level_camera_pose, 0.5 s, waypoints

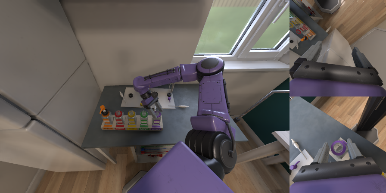R 81 507 345, 52 73 -45, -65 0 -76, 56. L -399 119 26, 0 100 0, -79 0 -61, 94. Base. Head -38 46. Camera 652, 0 72 69, 100 0 0
R520627336552573455435500424056 L400530257500600500421500439094 B500500500 E500500

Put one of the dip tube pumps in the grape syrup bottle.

R520613342542585468477476406056
